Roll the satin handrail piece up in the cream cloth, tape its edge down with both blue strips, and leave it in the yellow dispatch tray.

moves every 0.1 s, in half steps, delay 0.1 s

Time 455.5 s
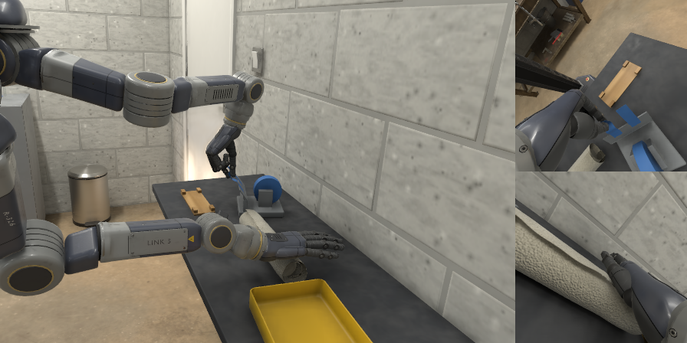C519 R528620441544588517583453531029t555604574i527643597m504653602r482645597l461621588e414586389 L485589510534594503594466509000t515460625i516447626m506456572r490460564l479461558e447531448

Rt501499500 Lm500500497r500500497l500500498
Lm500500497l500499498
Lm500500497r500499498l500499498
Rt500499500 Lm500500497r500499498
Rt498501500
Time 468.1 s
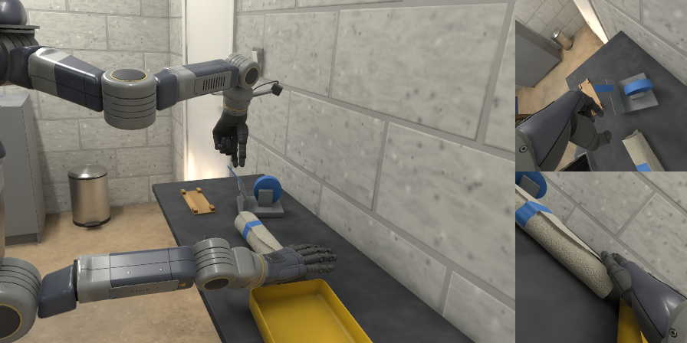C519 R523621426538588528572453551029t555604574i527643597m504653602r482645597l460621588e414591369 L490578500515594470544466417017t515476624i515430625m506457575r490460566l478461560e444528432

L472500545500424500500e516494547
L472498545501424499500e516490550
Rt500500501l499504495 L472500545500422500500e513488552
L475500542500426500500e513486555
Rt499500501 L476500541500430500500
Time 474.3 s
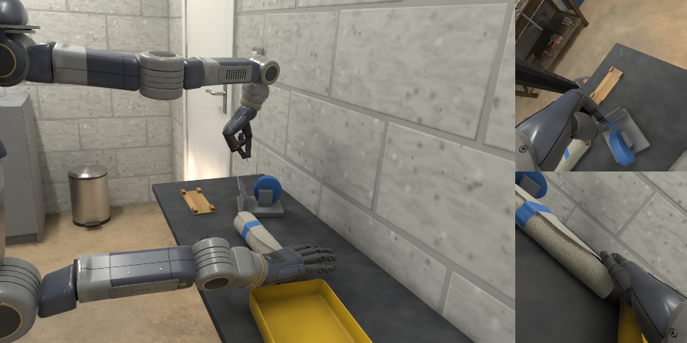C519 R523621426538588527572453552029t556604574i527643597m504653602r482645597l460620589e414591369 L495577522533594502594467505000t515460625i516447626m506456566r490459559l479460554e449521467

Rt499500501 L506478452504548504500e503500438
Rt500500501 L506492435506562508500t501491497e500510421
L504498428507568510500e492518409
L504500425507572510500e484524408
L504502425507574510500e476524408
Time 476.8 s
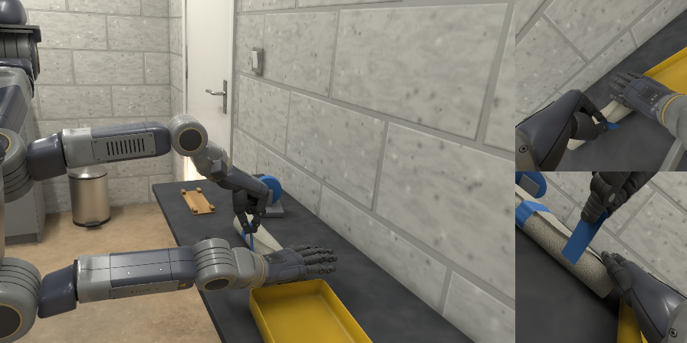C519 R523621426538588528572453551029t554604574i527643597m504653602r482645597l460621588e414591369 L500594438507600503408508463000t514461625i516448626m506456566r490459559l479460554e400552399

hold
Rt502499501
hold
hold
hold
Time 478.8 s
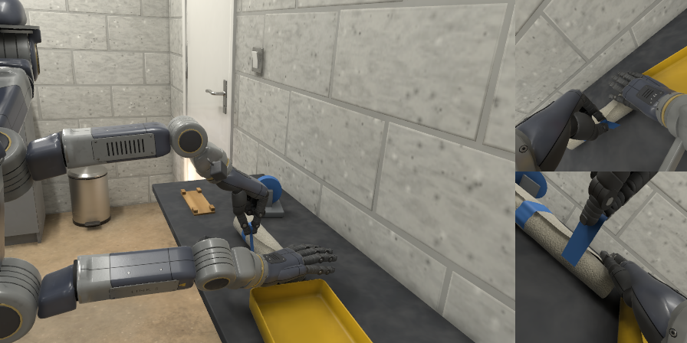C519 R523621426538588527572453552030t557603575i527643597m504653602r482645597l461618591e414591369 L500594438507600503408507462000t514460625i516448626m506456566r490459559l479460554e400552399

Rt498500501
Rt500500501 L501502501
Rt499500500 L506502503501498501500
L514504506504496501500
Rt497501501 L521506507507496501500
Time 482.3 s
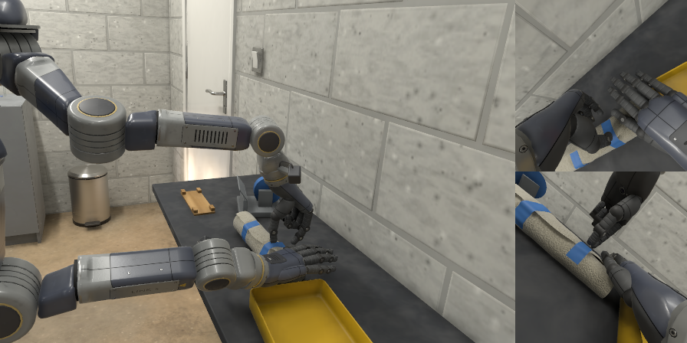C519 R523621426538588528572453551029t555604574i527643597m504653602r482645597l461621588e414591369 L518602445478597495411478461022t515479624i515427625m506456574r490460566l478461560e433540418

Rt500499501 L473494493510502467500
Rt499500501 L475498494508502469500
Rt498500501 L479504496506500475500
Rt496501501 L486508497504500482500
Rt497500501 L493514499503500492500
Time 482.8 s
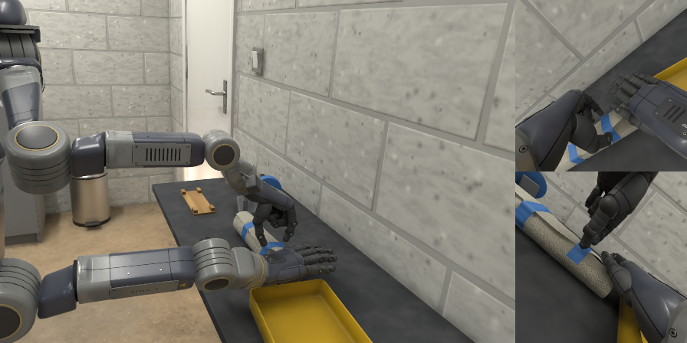C519 R523621426538588528572453551029t554604574i527643597m504653602r482645597l461621588e414591369 L513602443506600502408506462023t516479624i515427625m506456574r490460566l478461560e414550405

L497518500
L497516500
Rt498500501 L497512500
hold
L499500501
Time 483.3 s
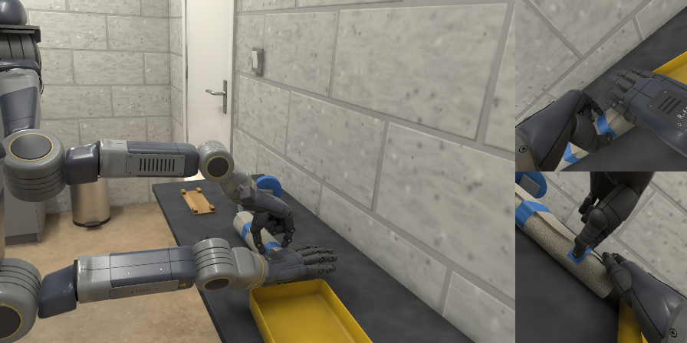C519 R523621426538588528572453552028t550605575i527643597m504653602r482645597l461621588e414591369 L513606443508600503408508462023t516479624i515427625m506456574r490460566l478461560e411554406

hold
Rt499500501
Lt499501501
hold
R500496500 L499492501
R500490500t500501500 L499482501
R500480500 L494466503e501482490
R499470501t501500499 L490452507e501476487
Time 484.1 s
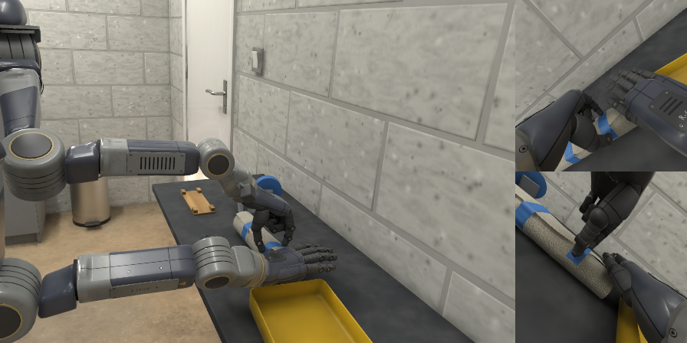C519 R523621426538588527572453552028t551605575i527643597m504653602r482645597l461621588e414591369 L513604443508600503408508462024t515480625i515427625m506456574r490460566l479461560e411553405

R497464503 L476450524e500480489
R496462501t502499500l500499500 L460454542499502501500
R497458500t504499500 L448460558
R499456501t504499500l499502497 L439462569500502503500
R497454506500502503500l499504495 L435464576499500504500e510494501
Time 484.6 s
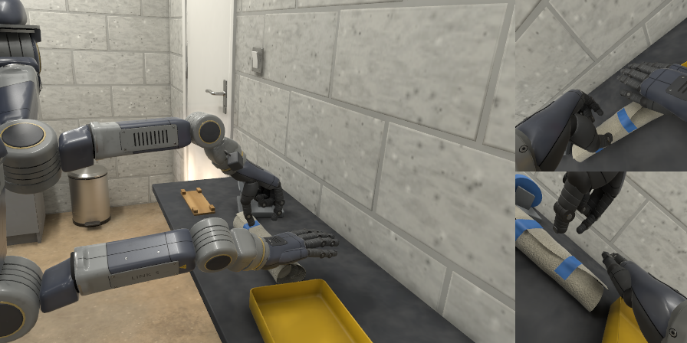C519 R523611426538588527572453552029t553605575i527643597m504653602r482645597l461619590e414591370 L505592451508600503408508463024t515480625i515427625m506456574r490460566l479461560e410549402

R493456510497502506500 L435464576499500504500e517490506
R483458520493506513500 L433466575499502504500e523492511
R476460530490510518500 L433466575e528494517
R472460534487514521500 L433466575499500504500e537492523
R469462537486516525500 L433466575e544490530
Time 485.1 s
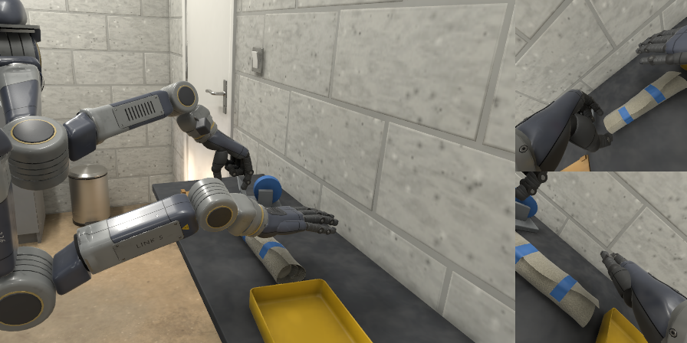C519 R520600430531593522578463550029t556604574i527643597m504653602r482645597l461620589e418589376 L487583472505600502407505463024t515480625i515427625m506456574r490460566l479461560e414547404

R469462540486516525500 L435466576499502504500e552490538
R470464538486516525500e535472561 L436464575e558486547
R470466535486514525500 L436466572e557482551
R472468531486514523500 L441468565500500503500e554482557
R477474525490510518500 L453476549499500504500e544488552
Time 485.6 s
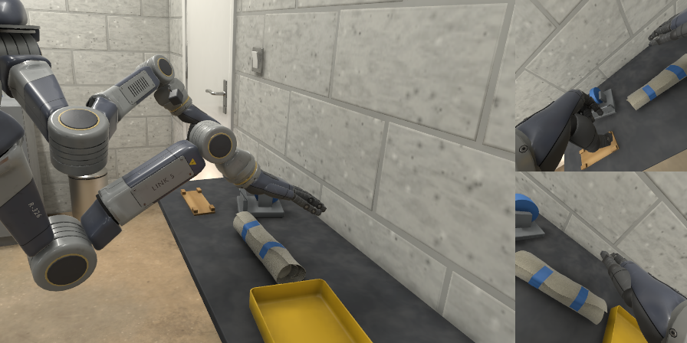C519 R510590440507600504592492539029t556604574i527643597m504653602r482645597l461620589e427581395 L468572495502600501407502464024t515480625i515427625m506456574r490460566l479461560e431543418

R486482517494506511500 L469484531e530488538
R492492508497502506500 L484492516
R496496501
hold
hold
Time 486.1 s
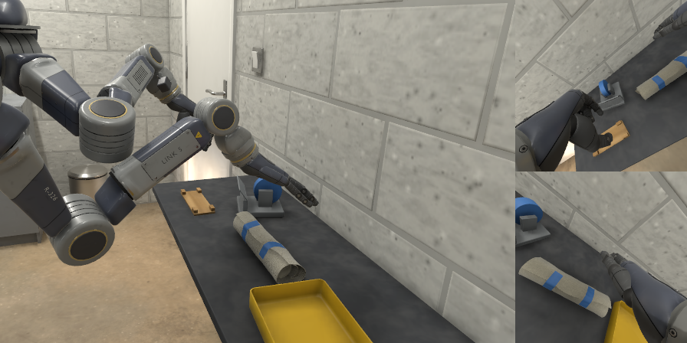C519 R507586444500600500594500535029t556604574i527643597m504653602r482645597l461620589e429578399 L463569501500600500407500464024t515480625i515427625m506456574r490460566l479461560e435542423

hold
R499500499
hold
R499500499 L499500496
hold
R499500499
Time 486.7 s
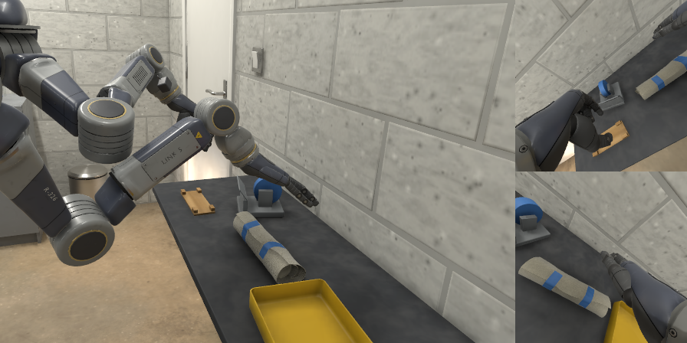C519 R508587443500600500594500535029t556604574i527643597m504653602r482645597l461620589e429578399 L463570500500600500407500464024t515480625i515427625m506456574r490460566l479461560e435542422

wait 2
Rt502499501i500499502
Rt517483510i498492510m500495505r500499502
Rt522455528i496481518m500481515r502490510l501501499
Rt503427542i495473521m499472518r504477518l505494506
Rt461411541i496474517m499463516r504472518l508489510
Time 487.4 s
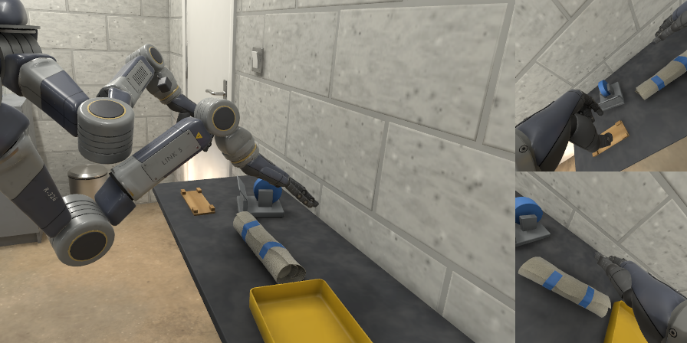C519 R508587443500600500594500535038t571587585i525635606m504646609r483642601l461620589e429578399 L463570500500600500407500464024t515480625i515427625m506456574r490460566l479461560e435542422

Rt441426522i498481510m500473509r503481511l509487511
Rt453456505m500484504r502484507l506492506
Rt477480497m500494501l503496503
Rt492493498
R499502501t496499500i500501500m500498500r500496501l501499501
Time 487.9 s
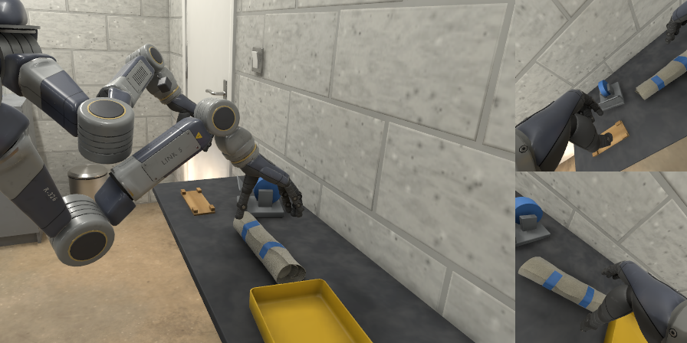C519 R508587443500600500594500535096t519491624i521604625m504607626r488609621l471605602e429578399 L463570500500600500407500464024t515480625i515427625m506456574r490460566l479461560e435542422

R499508507t498500500i500501500m500498500
R497516514t499504501i500497501m500495500r500495500l501497502
R497528523500498500500i500496501
R499536530500496500500t500509502i500498501m500499500r500495500l500496502
R499538535500496500500t500503500m500498500r500498500l500499501
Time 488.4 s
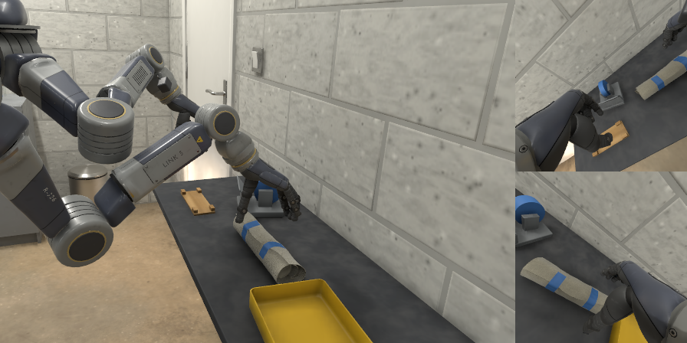C519 R508591447499600500593500536095t515492624i521601626m504602625r488602622l472602604e428579399 L463570500500600500407500464024t515480625i515427625m506456574r490460566l479461560e435542422

R497540534500496500500t500504500i500494499m500495500r500496500l500494503
R497540528t500502500i500492500r500496500l500497501
R499540518501498499500t500504500i500491499m500490500r500490500l500496502
R499538510t500504500i500498500m500495500r500496500l500496502
R497538503t500509500i500497500m500495500r500496500l500495502
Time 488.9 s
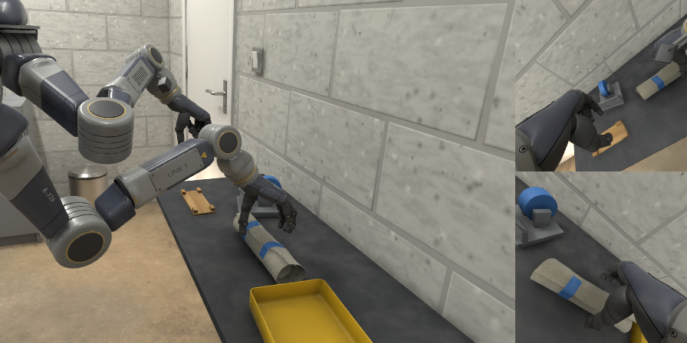C519 R508602455499600500592501539081t515498625i521592626m504596625r488595622l473595607e427579399 L463570500500600500407500464024t515480625i515427625m506456574r490460566l479461560e435542422

R497536500t500503500i500496500m500495500r500496500
R499530499t500503500i500497500l500496501
R499522499t500503500i500497500m500495500r500496500
R499512499r500497500
R499504499
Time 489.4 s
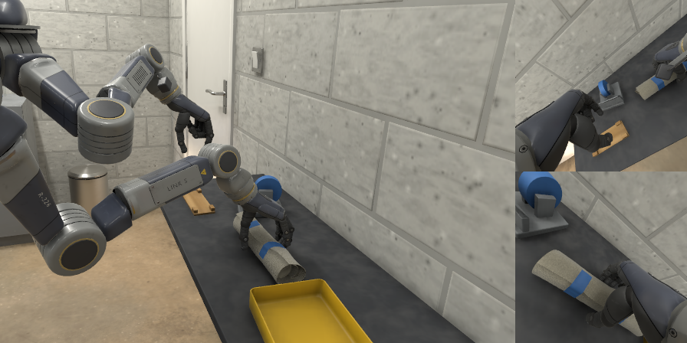C519 R508611455500600500592500539067t515505625i521587626m504587625r488588622l472588609e426581396 L463570500500600500407500464024t515480625i515427625m506456574r490460566l479461560e435542422

Rt500504500i500498500m500498500r500494500l500495500
Rt500511500i500494500m500496500
Rt500504500m500494500r500495500l500495500
Rt500509500i500489500m500489500r500495500l500496500
Rt500506499i500497499m500498499r500495500
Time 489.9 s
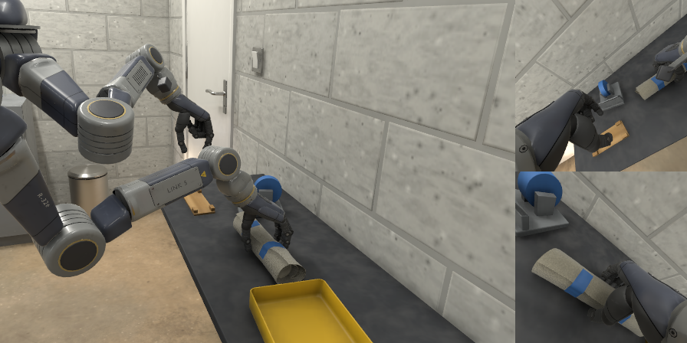C519 R508612455500600500592500539053t515513625i521581626m504581626r488581622l472582609e426581396 L463570500500600500407500464024t515480625i515427625m506456574r490460566l479461560e435542422

Rt501518497i500492499m500496499r500495500l500496500
Rt502528494i500487498m500493498r500495500l500496500
hold
Rt501527494i500486498m500492499r500494500l500497500
Rm500491499r500496499l500497500
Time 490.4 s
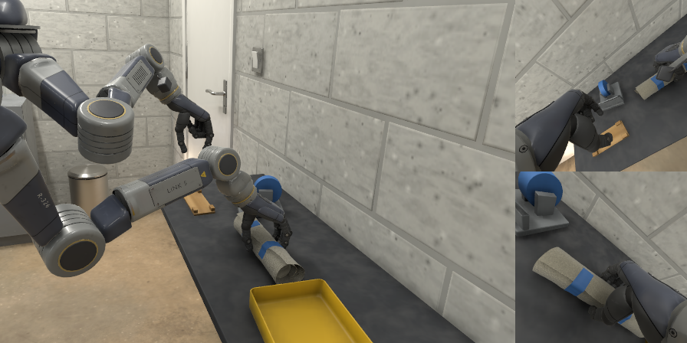C519 R507612455500600500592500539047t516517624i521578625m504578625r488578622l472577609e426581396 L463570500500600500407500464024t515480625i515427625m506456574r490460566l479461560e435542422

Rr500495499
Rt501528493i500486497
Ri500485497r500496499l500498500
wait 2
R499496499m500491498
R499494499l501498500
hold
Rt501527494i500486498
Rl500498500
Rt501526494
R499492499r500497499 L497498500
R499486499t500525495i500487498m501492498
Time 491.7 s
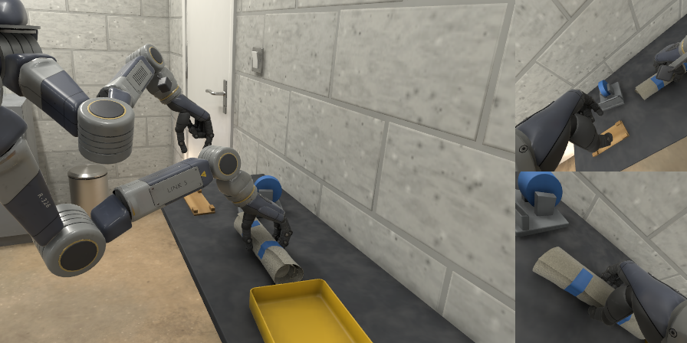C519 R508612455500600500592500539046t517516625i521577625m504577626r487577622l472574609e426581396 L463570500500600500407500464024t515480625i515427625m506456574r490460566l479461560e435542422

R500474500
R499462499t500524495
R499450493r500498500
R500438489
R503434486
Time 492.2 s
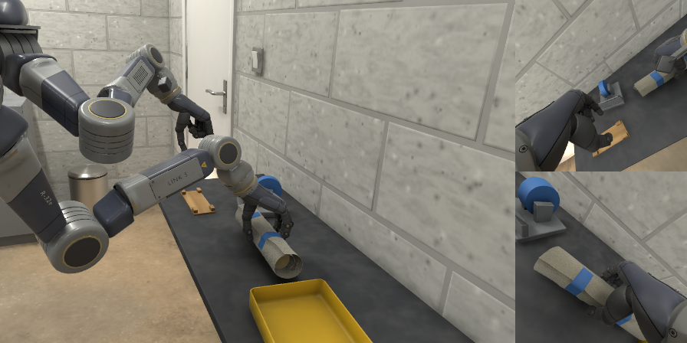C519 R508605455500600500592500539046t517516625i521578626m504577626r487577621l472574609e427580397 L463570501500600500407500464024t515480625i515427625m506456574r490460566l479461560e435542422

R504436479e510486518
R509448463
R511464446t500525495
R517482426500502500500
R520492415
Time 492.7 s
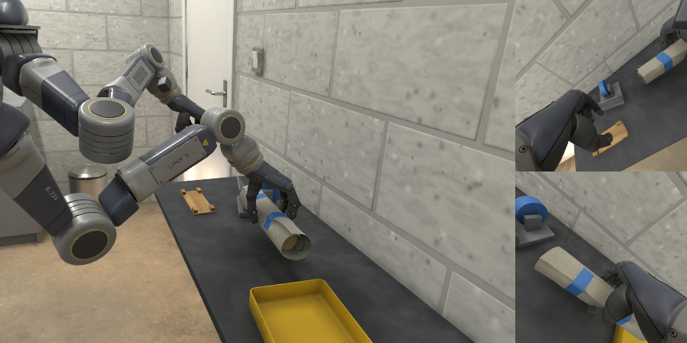C519 R510591446500600500592500539046t517516625i521578626m504577626r487577621l472574609e429578399 L463570501500600500407500464024t515480625i515427625m506456574r490460566l479461560e435542422

R523496410500502500500
R523498410500504500500
R523498410
R521496411
R521496411499502499500
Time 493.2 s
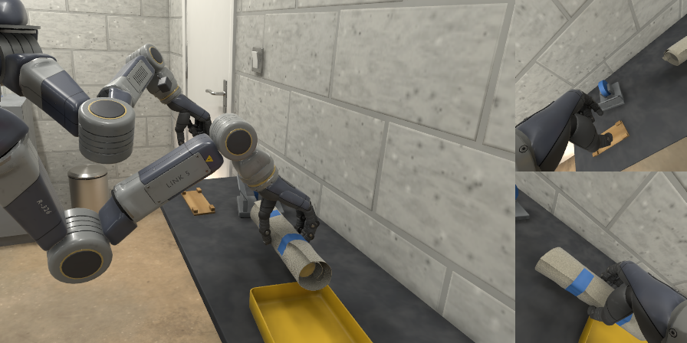C519 R517591422500600500593500536046t517516625i521578626m504577626r487577622l472574609e431582392 L463570500500600500407500464024t515480625i515427625m506456574r490460566l479461560e435542422

R521496411e514500489
R521496411499504501500
R520496412
R521496411500502500500
R521496411
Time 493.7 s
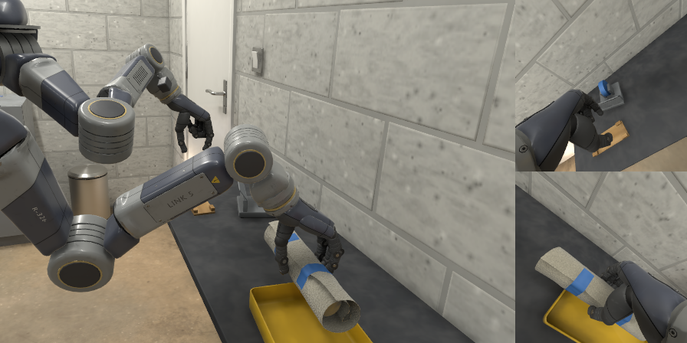C519 R523591397499600500594501534046t517516625i521578626m504577626r487577622l472574609e436582387 L463570500500600500407500464024t515480625i515427625m506456574r490460566l479461560e435542422

R520496415500502500500
R520496421499504499500
R514496441
R507496462
R501494482
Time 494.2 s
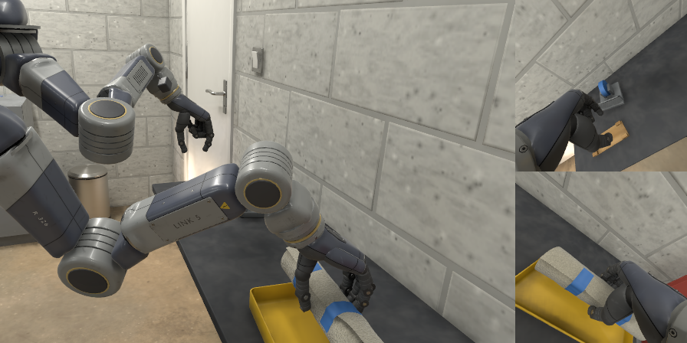C519 R529591375500600500595500532046t517516625i521578626m504577626r487577622l472574609e443580382 L463569500500600500407500464024t515480625i515427625m506456574r490460566l479461560e435542422

hold
hold
hold
hold
hold
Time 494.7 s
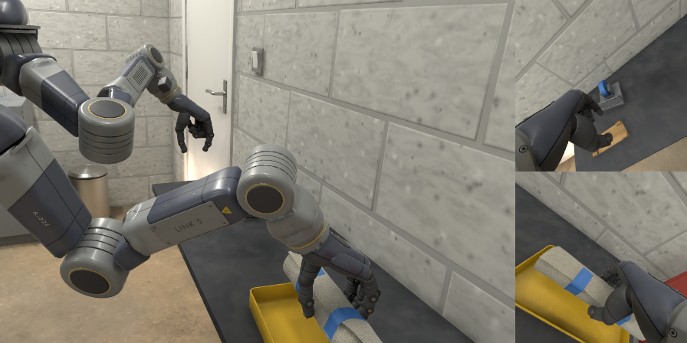C519 R530591373500600499595500532046t517516625i521578626m504577626r487577622l472574609e444580382 L463570500500600500407500464024t515480625i515427625m506456574r490460566l479461560e435542422

R497496503
hold
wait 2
R496504501
R496516501
R497532500
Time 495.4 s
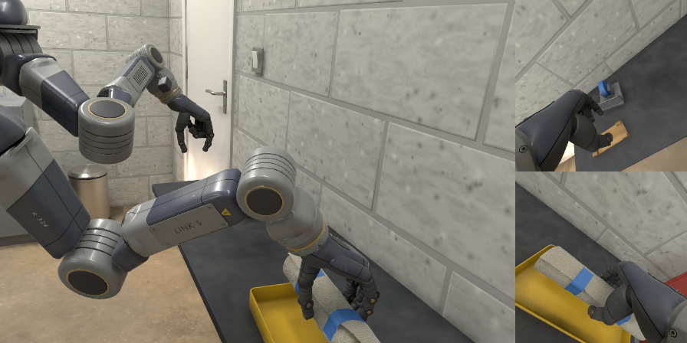C519 R529593373500600499595500533046t517516625i521578626m504577626r487577622l472574609e444581382 L463570500500600500407500464024t515480625i515427625m506456574r490460566l479461560e435542422

R497542500
R497550500e477510497
R497550500
R496542501
R497530503
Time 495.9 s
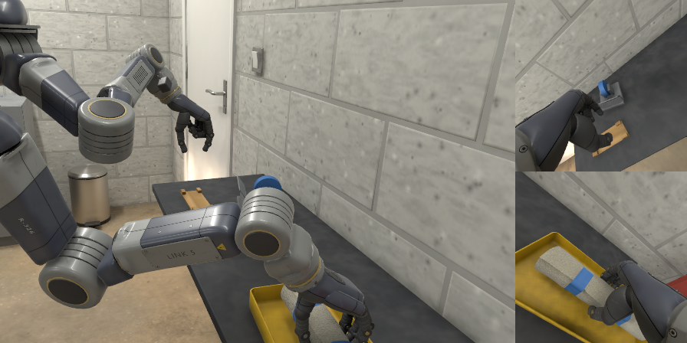C519 R529607373500600499595501533046t517516625i521578626m504577626r487577622l472574609e436584380 L463570500500600500407500464024t515480625i515427625m506456574r490460566l479461560e435542422

R499518501
R497508500
hold
hold
hold
hold
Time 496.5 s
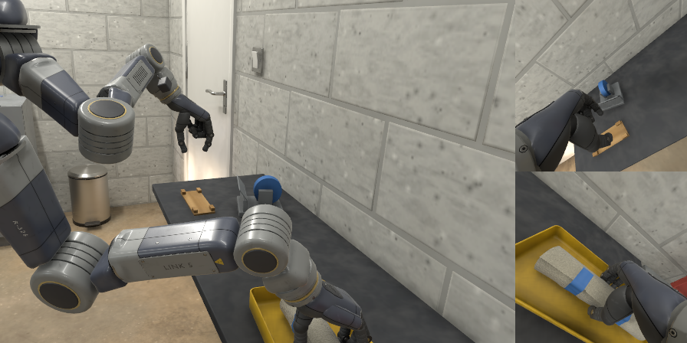C519 R529611373500600499595500532046t517516625i521578626m504577626r487577622l472574609e435585379 L463570500500600500407500464024t515480625i515427625m506456574r490460566l479461560e435542422

R497498500t499522495i500489498m500494498r500499500l500500501
Rt498509499i500497500m500500499r500503500l500505501
Rt498495500i500506500m500508500r500509500l500513500
Rt498490500i500509500m500509500r500510500l500514499
R499498501501500501500t498489500i500509500m500508500
hold
